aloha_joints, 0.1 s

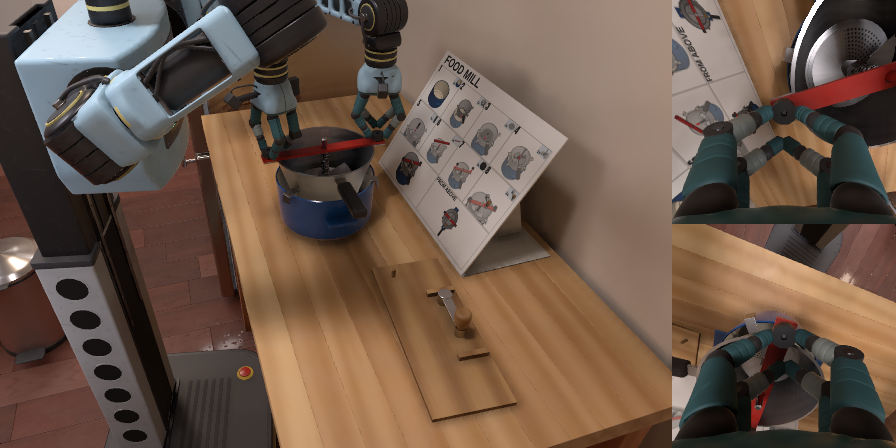R joints 124 9 -105 118 -63 67 158, 286 37 182, 0 0 -100, -52 85 0, 19, tips 19 -17 130, 19 18 131, -19 6 127, -19 -4 126. L joints 96 31 -91 93 -84 92 -123, 486 95 180, 0 0 -100, -100 10 0, 19, tips 18 17 131, 19 -17 131, -19 -6 126, -19 4 126. Torso joints 731. Base. Camera 319 -849 680, 7 79 -61, 100 -9 0
[1.682, 0.537, -1.580, 1.631, -1.473, 1.610, -2.145, 0.17, 0.018, 0.017, 0.131, 0.019, -0.017, 0.131, -0.019, -0.006, 0.126, -0.019, 0.004, 0.126, 2.170, 0.149, -1.841, 2.057, -1.094, 1.178, 2.749, 0.17, 0.019, -0.017, 0.130, 0.019, 0.018, 0.131, -0.019, 0.006, 0.127, -0.019, -0.004, 0.126, 0.731, 0.000, 0.000, 0.000]

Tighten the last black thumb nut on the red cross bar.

[1.683, 0.538, -1.580, 1.637, -1.471, 1.609, -2.107, 0.04, 0.018, -0.003, 0.122, 0.020, 0.015, 0.114, -0.019, 0.013, 0.114, -0.019, -0.015, 0.114, 2.163, 0.151, -1.833, 2.057, -1.098, 1.182, 2.712, 0.04, 0.019, 0.003, 0.121, 0.018, -0.015, 0.113, -0.019, -0.013, 0.115, -0.019, 0.015, 0.114, 0.731, 0.000, 0.000, 0.000]
